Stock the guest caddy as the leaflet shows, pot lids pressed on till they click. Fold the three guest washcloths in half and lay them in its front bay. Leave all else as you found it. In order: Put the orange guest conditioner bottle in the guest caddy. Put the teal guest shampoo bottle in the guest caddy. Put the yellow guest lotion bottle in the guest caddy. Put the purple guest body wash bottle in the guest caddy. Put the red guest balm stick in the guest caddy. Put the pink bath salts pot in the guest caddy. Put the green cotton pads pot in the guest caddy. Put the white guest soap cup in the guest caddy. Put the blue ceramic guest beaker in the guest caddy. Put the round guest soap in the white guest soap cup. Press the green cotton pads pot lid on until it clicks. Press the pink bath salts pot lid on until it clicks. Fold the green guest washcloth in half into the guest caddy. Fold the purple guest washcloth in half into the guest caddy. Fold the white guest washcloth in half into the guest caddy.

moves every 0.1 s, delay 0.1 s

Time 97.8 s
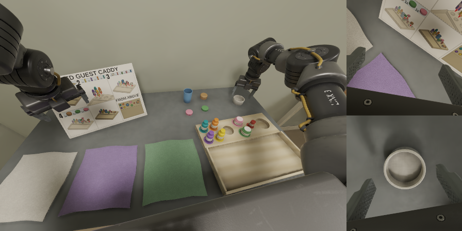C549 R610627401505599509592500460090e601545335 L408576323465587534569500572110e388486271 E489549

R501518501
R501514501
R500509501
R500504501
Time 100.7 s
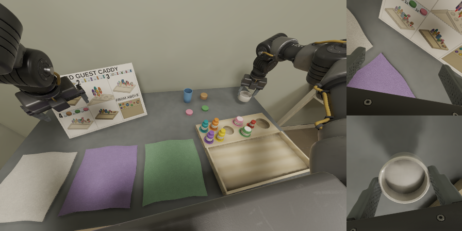C549 R614619390505599510590500457069e620537322 L408575323465587534569500572110e388486271 E489549

R512499453500504501500
R512499454500504500500e537499463
R512499453499505500500e533497462
R511500453499505501500e529502464
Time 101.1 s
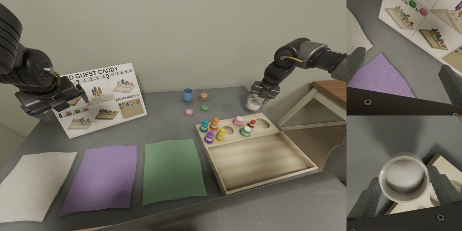C549 R618619374505599510588500452069e633537310 L408575323465587534569500572110e388486271 E489549

R511501454499504501500e528509463
R511503460499503500500e523511468
R508507470499502500500
R505510481
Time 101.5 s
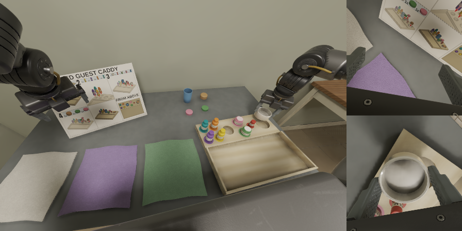C548 R623620354505599509585500447069e645541294 L408575323465587534569500572110e388486271 E489549

R503511490500501500500
R501507496
hold
hold
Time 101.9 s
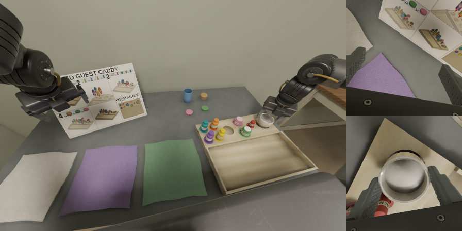C549 R624624350505599509584500446069e647543291 L408576323465587534569500572110e388486271 E489549

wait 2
R499500500
R500502500
R500504500
R500505500
